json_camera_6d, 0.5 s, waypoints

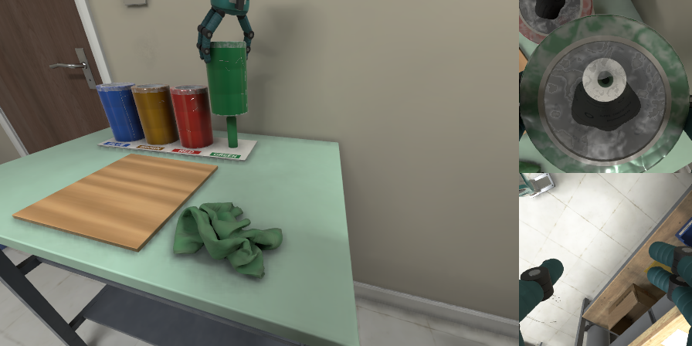R 438 72 -107, 0 87 50, 93 -19 32, 70, tips 0 -44 146, 12 43 146, -12 43 147. L -85 -304 536, -21 69 70, 78 -31 54, 98, tips 0 58 146, 12 -57 147, -12 -57 147. Base. Head 46 30. Camera 267, 0 -87 -50
{"right": {"position": [0.438, 0.072, -0.107], "rotation": [-0.373, -0.464, 0.803, 0.928, -0.186, 0.323], "gripper": 0.070, "thumb": [0.000, -0.044, 0.146], "index": [0.012, 0.043, 0.146], "middle": [-0.012, 0.043, 0.147]}, "left": {"position": [-0.085, -0.304, 0.536], "rotation": [-0.587, -0.657, 0.474, 0.783, -0.312, 0.538], "gripper": 0.098, "thumb": [0.000, 0.058, 0.146], "index": [0.012, -0.057, 0.147], "middle": [-0.012, -0.057, 0.147]}, "base": [0.000, 0.000, 0.000], "head": [0.801, 0.523]}

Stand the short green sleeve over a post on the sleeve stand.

{"right": {"position": [0.438, 0.073, -0.108], "rotation": [-0.373, -0.465, 0.803, 0.928, -0.186, 0.323], "gripper": 0.070, "thumb": [0.000, -0.044, 0.145], "index": [0.012, 0.042, 0.146], "middle": [-0.012, 0.043, 0.147]}, "left": {"position": [-0.083, -0.233, 0.576], "rotation": [-0.585, -0.662, 0.469, 0.784, -0.315, 0.535], "gripper": 0.083, "thumb": [0.000, 0.023, 0.143], "index": [0.012, -0.027, 0.146], "middle": [-0.012, -0.027, 0.146]}, "base": [0.000, 0.000, 0.000], "head": [0.799, 0.523]}
